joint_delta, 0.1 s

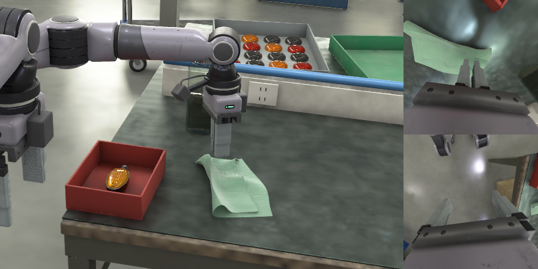R joints 111 3 -81 91 -69 99 -89, 339 37 978, 0 0 -100, 0 100 0, 94. L joints 88 54 -85 47 89 -89 19, 534 527 816, 4 -3 -100, -44 90 -5, 11. Torso joints 243. Camera 668 -635 1441, -13 88 -45, 98 18 6

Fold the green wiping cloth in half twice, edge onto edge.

L501487495537486483520497
